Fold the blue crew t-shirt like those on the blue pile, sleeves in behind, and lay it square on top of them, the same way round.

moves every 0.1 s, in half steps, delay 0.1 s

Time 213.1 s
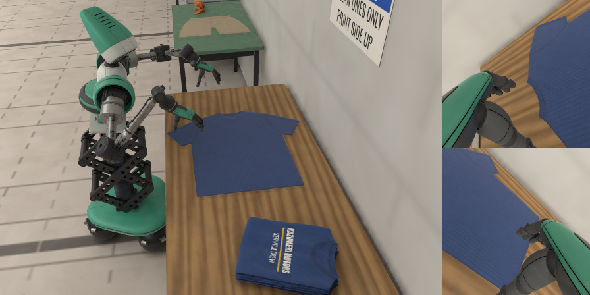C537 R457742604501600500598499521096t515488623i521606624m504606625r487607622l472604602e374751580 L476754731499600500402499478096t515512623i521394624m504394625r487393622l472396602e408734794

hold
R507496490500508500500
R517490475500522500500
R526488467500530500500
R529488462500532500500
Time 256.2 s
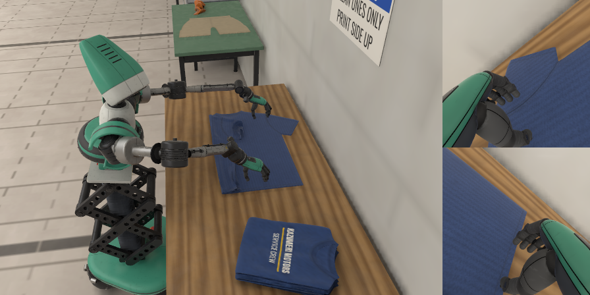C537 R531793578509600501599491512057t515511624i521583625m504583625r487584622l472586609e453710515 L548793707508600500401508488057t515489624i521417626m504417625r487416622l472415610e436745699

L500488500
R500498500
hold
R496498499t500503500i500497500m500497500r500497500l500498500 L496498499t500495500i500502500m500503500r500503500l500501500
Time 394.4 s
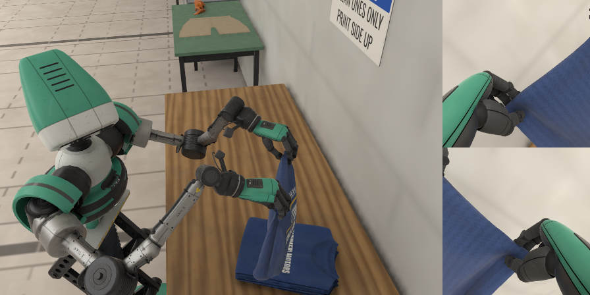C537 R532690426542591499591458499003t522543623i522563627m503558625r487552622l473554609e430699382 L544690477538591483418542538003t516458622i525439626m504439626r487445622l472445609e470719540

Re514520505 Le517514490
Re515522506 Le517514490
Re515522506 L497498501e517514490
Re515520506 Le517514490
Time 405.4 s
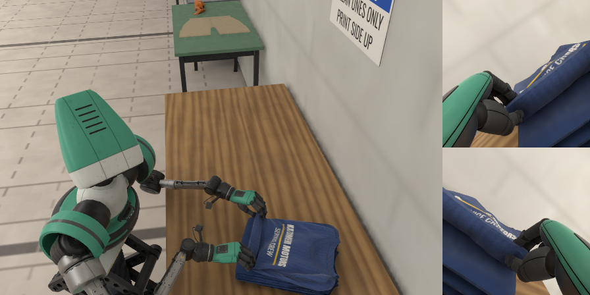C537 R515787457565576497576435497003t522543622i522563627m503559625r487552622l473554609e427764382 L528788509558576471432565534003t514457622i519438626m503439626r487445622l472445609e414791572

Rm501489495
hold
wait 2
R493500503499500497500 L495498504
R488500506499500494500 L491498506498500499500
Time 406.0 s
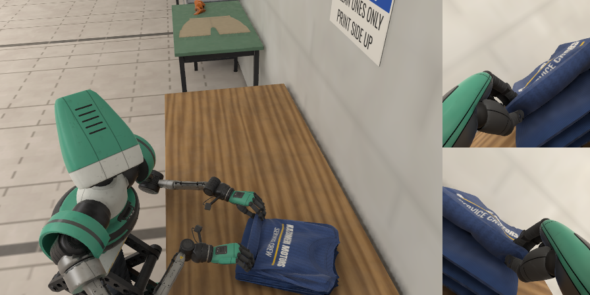C537 R514789457564577498577436497003t522543623i522563627m503559625r487552622l473554609e427763382 L528789509558576471432565534003t514457622i519438626m503439626r487445622l472445609e413791572

R487502508499500494500 L488500506497500498500
R488502506499500494500 L487502505498500496500
R487502505501500496500 L488502506498500496500
R488502504501500496500 L488502506498500496500
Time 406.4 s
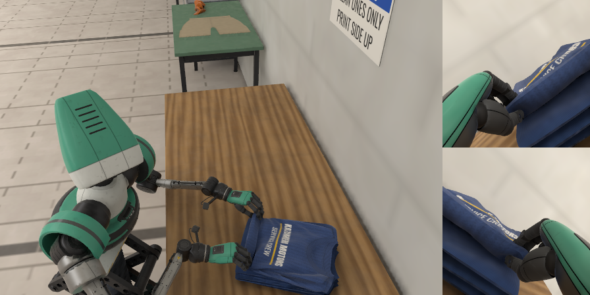C537 R512789459567574497574433497003t522543623i522563627m503559625r487552622l473554609e426765383 L525789510559575470433566534003t514457622i519438626m503439626r487445622l472445609e410791573

R491502503501500496500 L489502505498500496500
R491502503501500496500 L491502503498500496500
R492502502499500494500 L492502502
R494504501 L493502503498498496500
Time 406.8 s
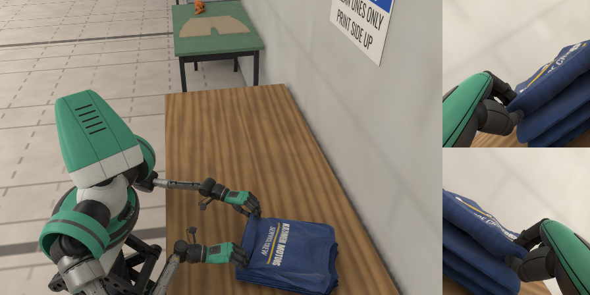C537 R510789459569572497572430497003t522543623i522563627m503559625r487552622l473554609e425766383 L523789511562572469435569532003t514457622i519438626m503439626r487445622l472445609e406790574

R496502502 L496502502
R497500501 L499502502500500500500
L500500500
hold
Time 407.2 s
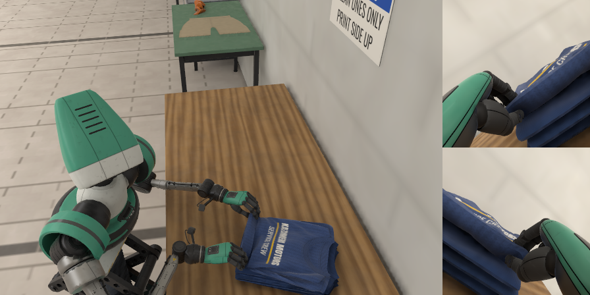C537 R509789460571571497571429497003t522543623i522563627m503559625r487552622l473554609e424767383 L523790511563571469436570532003t514457622i519438626m503439626r487445622l472445609e405791573

hold
R501500498 L501498498
R504500498 L504498498498500499500
R506500495 L505498496
R508498496 L508498496
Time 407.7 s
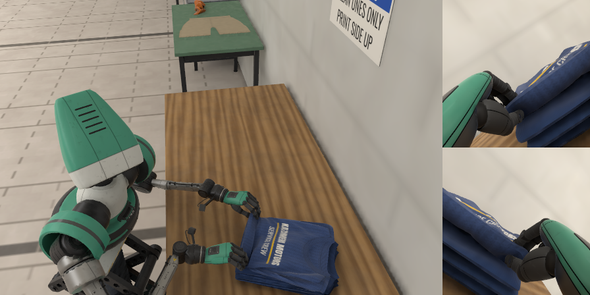C537 R510789459571571497571429497003t522543622i522563627m503559625r487552622l473554609e424767383 L523789511563571468437571531003t514457622i519438626m503439626r487445622l472445609e405791573

R508498496 L508498496
R509498497 L507498497
R508498496 L507498497
R507500497 L507500497
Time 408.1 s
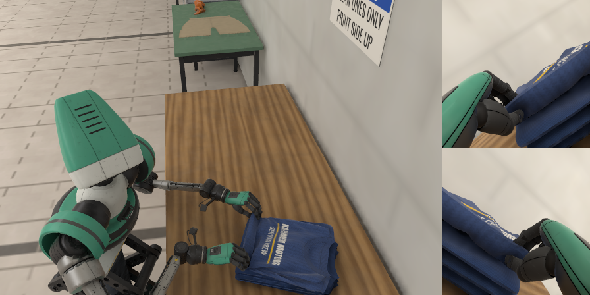C537 R511789459570571497571429497003t522543622i522563627m503559625r487552622l473554609e425766383 L524789510563571468437571531003t514457622i519438626m503439626r487445622l472445609e407791573

L506500499
hold
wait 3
R503498499501500498500t498530483m501490495 L503498499t505470484i501523491
R504494501t497520490i498479492m501492496r500502500l500502500 L503496499t504480491i501518494m501509496r500500499l500498500
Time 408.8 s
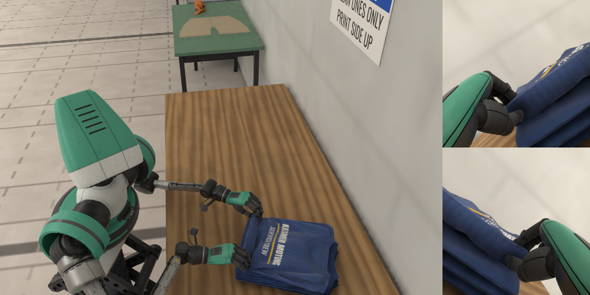C537 R512789458571571497571429497003t522543622i522563627m503559625r487552622l473554609e425766383 L525789510563571468437571531003t514457622i519438626m503439626r487445622l472445609e408791572

R504494501t494501499i499491497m501500499r500508500l499508500 L504494498t501499499i501506498m501502498r500495500l500493500
R504494501t493492502i499495498m501500500l500505500e506490499 L504492498t500508502i500503499m501501499
R504492501t493486502i500502499m500506500r501509500l499510500 L502492497t500515502i500496499m500495499r500490500l500493500
R504492501t494492501i500499499m500501500r500503500l500503500 L502494497t500510501i500499499m500499499r500497500l500497500
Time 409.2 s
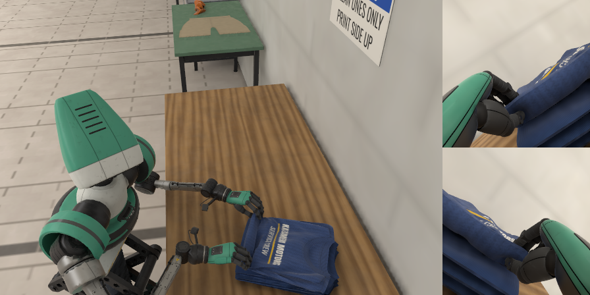C537 R513788458571570497570429497008t519538624i521561626m504560625r487558622l472560609e425765383 L526788509563571468437571531007t515461623i521439626m504439626r487441622l472439609e409791572

R503494499t496490500i500506499m500506500r500506500l500507500 L502494497t500512500i500494500m500494500r500494500l500493500
R503494499t498495500i500501500m500501500r500502500l501502500 L504492498t500503500i500498500m500499500r500498500l500496500
R504492501t500493499i500507500m500506500r500507500l501507500 L502492497t500505500i500493500m500494500r500493500l500492500
R503492502t501500500i500502501m500502500r500503500l500503500 L501494498t500501500i500497500m500498500r500497500l500497500
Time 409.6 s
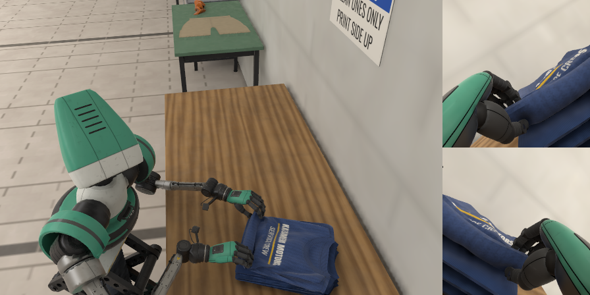C537 R513786458571570497570429497024t513526625i521565625m504565626r487565622l472566610e426765383 L527786509563571468437571531025t515474624i521435625m504434625r487434622l472433609e410791572

R503492502t502496500i500507500m500507500r500508500l500508500 L501494498t500506500i500493500m500492500r500492500l500493500
R502494501t501496500i500507500m500506500r500507500l500507500 L501492498i500494500l500494500
R492496502 L493496500
R482500502 L482500505i500498500
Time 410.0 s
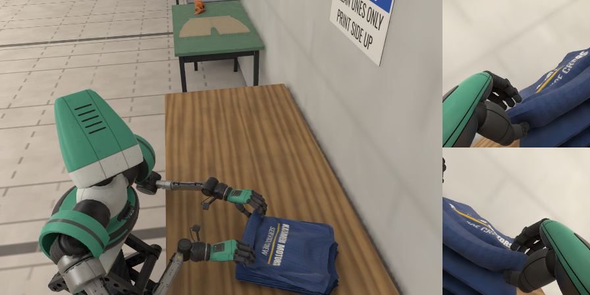C537 R514785459571570497570429497035t515522625i521571626m504572626r487572622l472574610e427764383 L527785508563571468437571531036t515479625i521428625m504427625r487427622l472425609e411792571

R475502505m500501500 L475500507
R473502503 L473500511
R470502501 L474502513
R470502501 L474504513
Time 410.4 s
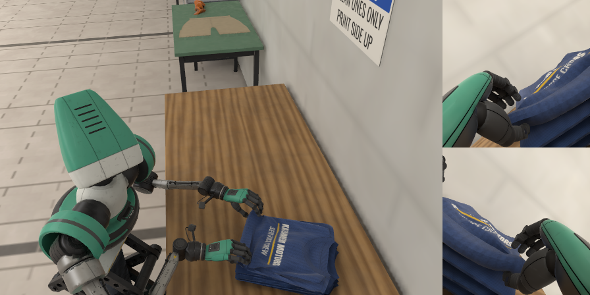C537 R509785460571570497570429497040t515520624i521574626m504574626r487575622l472576610e425765383 L522785510563571468437571531039t515480624i521426625m504426625r487425622l472423609e406791573

R468500500501500503500e494498491 L474502513502500501500
R470500498499500504500 L474500516503500502500
R471496497500500507500 L476494517504500505500
R473492496500500510500 L479490517503500509500
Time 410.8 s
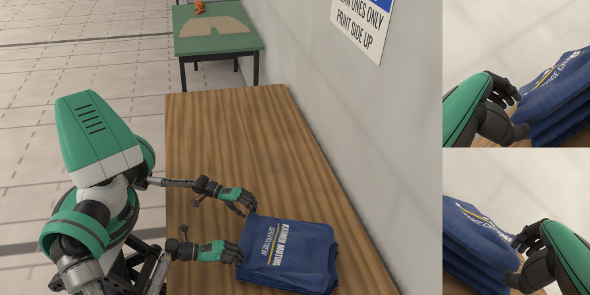C537 R503786459570571497571430497040t515520624i521574626m504574626r487575622l472576610e423765381 L517785513563571469436570532039t515480624i521426625m504426625r487425622l472423609e400789576

R477484494501500513500 L481484516505500513500
R481474492500500517500 L487474515509500516500
R488460489500500522500 L495460514511500520500
R492450487501500527500e517464490 L501448513510500524500
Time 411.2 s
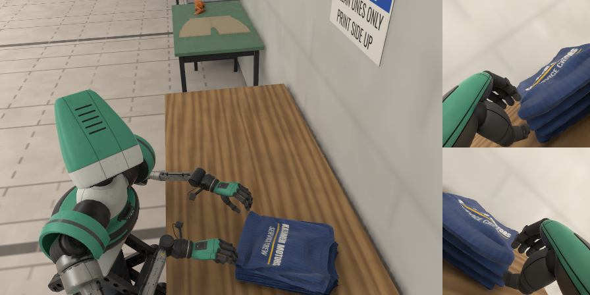C537 R497782458563578498578437496040t515520624i521574626m504574626r487575622l472576610e422764378 L512782517556578472430563535039t515480624i521426625m504426625r487425622l472423609e400785581

R497440486501500530500e525456493 L505438511513500526500
R505432486500500532500e531454497 L509432508514502529500
R510426485499498533500e537452503 L517426507514502529500
R517422483500500534500e538452509 L523422506514500529500
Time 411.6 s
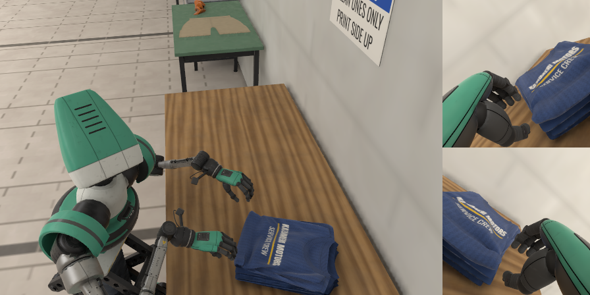C537 R496770455545589498589455496040t515520624i521574626m504574626r487575622l472577610e427755377 L513770520540589480420545540039t515480625i521426625m504426625r487425622l472423609e418779588

R521424483502500533500e539452515 L528422505514500529500
R526426484501500530500 L531424504515500527500e614430486
R526432484501500527500 L532430503513500524500e602446466
R526438484500500524500 L532434500510500521500
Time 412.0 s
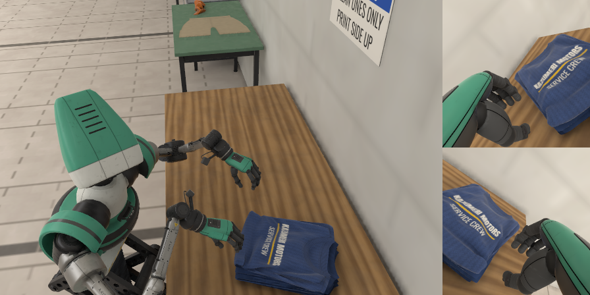C537 R500754452523597499597477495040t515520624i521574626m504574626r487575622l472577610e435745380 L518754522519598491413521544039t515480625i521426625m504426625r487425622l472423609e445763590

R522448486501498520500 L527444499507500517500
R518458488501500516500 L522454500506500512500
R512476494502500508500 L513474499504500505500
R504490498 L503490499
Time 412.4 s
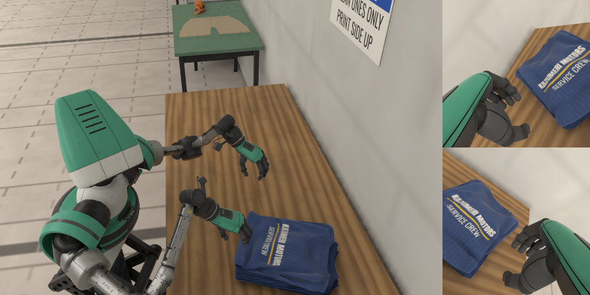C537 R504743449507600500600493496040t515520624i521574626m504574626r487575622l472577610e440737384 L523743522505600497411506545039t515480625i521426625m504426625r487425622l472423609e460753582

L500498500500500500500
hold
hold
hold
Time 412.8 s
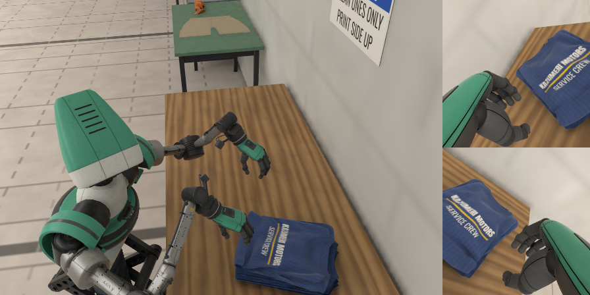C537 R505741448506600501600494496040t515520624i521574626m504574626r487575622l472577610e441737384 L524742522504600498411505545039t515480625i521426625m504426625r487425622l472423609e461753581

hold
R500500500
R501502498
hold
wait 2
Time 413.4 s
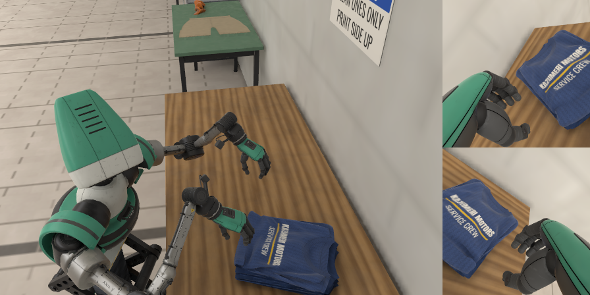C537 R505742448506600501600494496040t515520624i521574626m504574626r487575622l472577610e441737384 L524742522505600498411505545039t515480625i521426625m504426625r487425622l472423609e461753581

R510496500498500499500t500505500i500494500m500494500r500495500l500497500 L508502496499500497500t500494500i500504500m500505500r500506500l501505500
R522496500497502498500t500511500i500489500m500489500r500489500l500491500 L520506489496500495500t500489500i500510500m500510500r500511500l501510500
R530504499497502493500t500512500i500487500m500487500r500488500l500490500 L529512483496500492500t500487500i500511500m500512500r500513500l500512500
R536514498498500492500t500503500i500498500m500499500r500493500l500492500 L534516482496498492500t500493500i500508500m500507500r500505500l500507500
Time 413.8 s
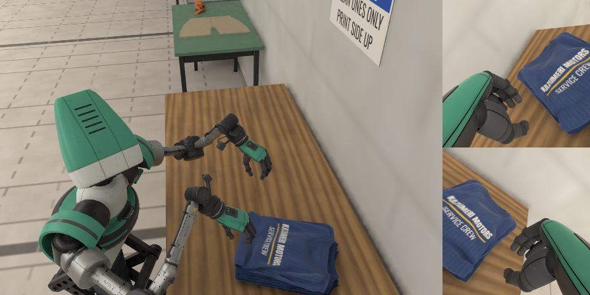C537 R508742448507600499600493495025t515527624i521567626m504566626r487567622l472571610e442736385 L527743520507600496411508545025t515473625i521432625m504433625r487433622l473430609e461753580

R543522498500500490500t501510497i500494498m500497498r500495500l500493500 L539522479496500492500t501491497i500504499m500502499r500504500l500505500
R547526499499500487500t500501500i500497500m500497500r500498500l500497500 L543526476495500489500t500499500i500501500m500502500
R551532496500500486500t500502500i500496500m500495500r500498500l500497500 L549532475494500488500t500496499i500502500r500503500l500502500
R556534497500500486500t500500501 L551536472495500487500t501486496i500508498m500505499
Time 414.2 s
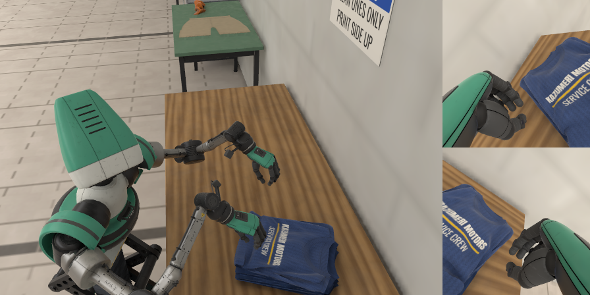C537 R518747447515599498599485495012t515533623i521560625m504561625r487561622l472563610e442739386 L536748515514599493411515544012t515465624i521438625m504438625r487439622l472437609e462756577

R558538497500500486500t501510497i500494498m500497499 L555538470493500485500t500501500i500501500m500502500
R561542496500500483500t500500501i500499500m500499500 L557540471493500485500t500499500i500501500m500501500
R562546494500500483500t500503499i500498499m500499499e500518507 L558544469493500485500t500494498i500504499m500503499
R564546496500500483500t501508497i500496499m500497499 L558546469493498485500t500503501i500499500m500500501
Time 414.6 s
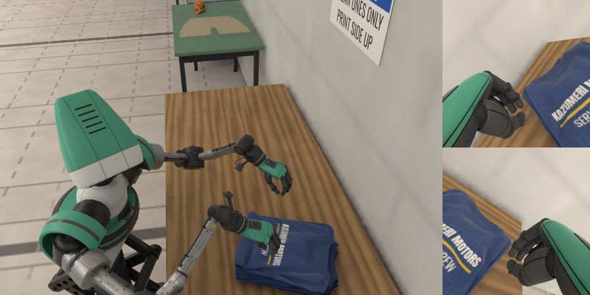C537 R532755446526597498597474496006t515537623i521557625m504558625r487560622l472562610e442743388 L549756509523597489414526543005t516461623i521441625m504441625r487440622l472438609e463761573

R563548497501500484500t500498501i500502501m500501501 L558548469493498485500t499507502i500498501m500499501
R560550498501500484500m500502501 L558550469493500485500t499509503m500498501
R559548495500500486500 L555552470493500485500
R558550497500500486500 L554550472493500485500
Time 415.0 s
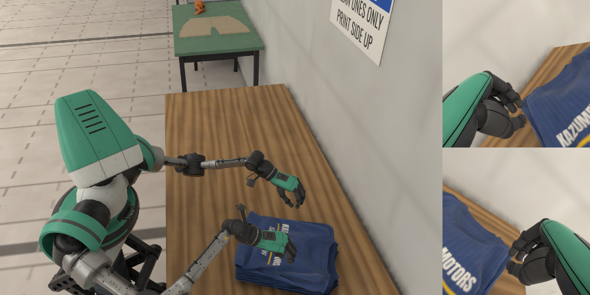C537 R545766445536593498593464496008t515536624i521559625m504559625r487560622l472562610e443748391 L562767502532593484416536542010t515465624i521440625m504441626r487440622l472438609e463765566

R556550497500500486500 L550550474492500487500
R550550498500500486500 L546548476494500488500
R544546496500500486500 L542548478495500489500
R538546497501500488500e507514522 L535546481495498489500
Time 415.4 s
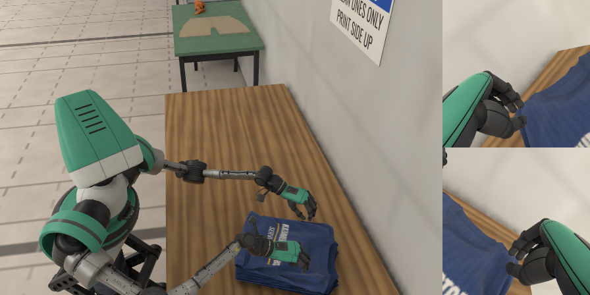C537 R557777445544590498590456496010t515534625i521559626m504560625r487560622l472562610e444752397 L572778496540589480420545540010t515466625i521440625m504441625r487440622l472438609e464769559

R527544499500500490500 L523542484496498492500
R513538502500500493500 L511538491497500493500
R503522502 L505522496
R500506500
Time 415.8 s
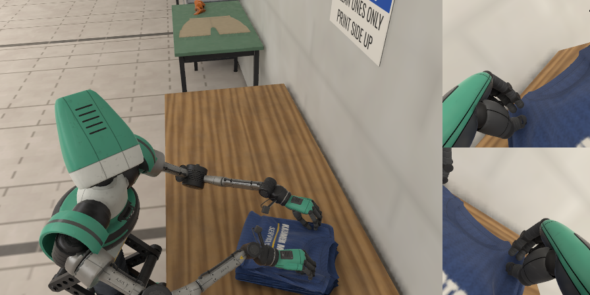C537 R562786444549587498587451497010t515534625i521559626m504560625r487560622l472562610e445756401 L577786494544587478422550539010t515466625i521440625m504441625r487440622l472438609e464771554

hold
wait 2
R500500500 L500502500
R500500500
R502502501 L500502500
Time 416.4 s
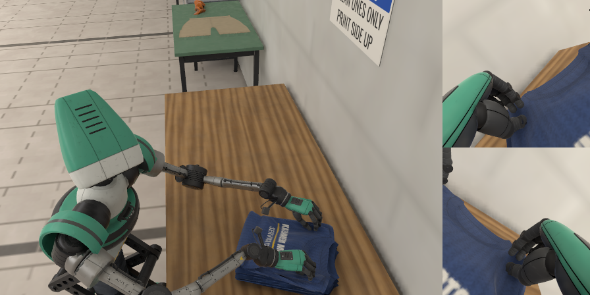C537 R563786444549587498587450496010t515534625i521559626m504560625r487560622l472562610e445757401 L577787494545587478422550539010t515466625i521440625m504441625r487440622l472438609e464771554

L501502498
L501502498
R500502500 L501502498
hold
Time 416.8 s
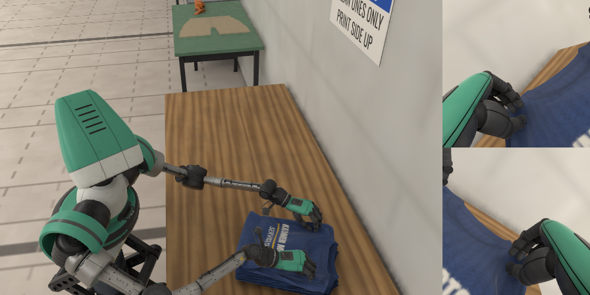C537 R563786445549587498587450496010t515534625i521559626m504560625r487560622l472562610e445757402 L578787493545587478422550539010t515466625i521440625m504441625r487440622l472438609e464771554

R501502498 L501502498
hold
R502502501 L503502499t501500500
hold
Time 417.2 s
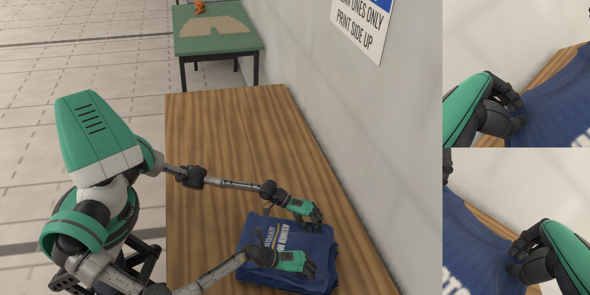C537 R563787444549587498587450496010t515534625i521559626m504560625r487560622l472562610e445757402 L578788493545587478422550539010t515466625i521440625m504441625r487440622l472438609e464771553

L500502500
R501502498 L500502500
L501504498
L501502498
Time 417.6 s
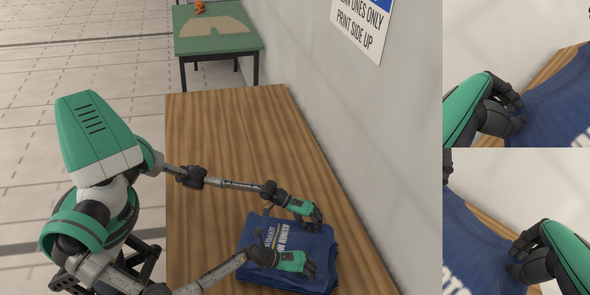C537 R563787444549587498587450496010t515534625i521559626m504560625r487560622l472562610e445757402 L578788493545587478422550539010t515466624i521440625m504441625r487440622l472438609e464771553

hold
Rt500499500
hold
Rt500499499
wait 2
Lt500500499
R502502501t500499501i500499500r500498500l500499500
Rt500503499i500496499m500498499r500493500l500494500 L500502500
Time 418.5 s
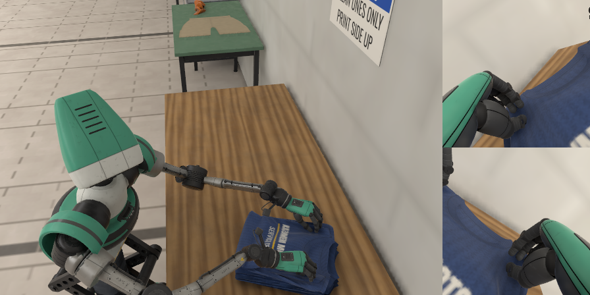C537 R563787444549587498587450496011t515534624i521559626m504560625r487560622l472562610e445757402 L578788493545587478422550539010t515466624i521440625m504441625r487440622l472438609e465771553

Rt501507498i500494498m500497499 Lt500501500
R501502498l501495499 L503502499m500501500r500501500l500502500
Rt500503500i500499500m500499500 Lt500497499i500503499m500502499r500506500l500506500
R504500501 L503500499t501493499i500505499m500503499l500506500
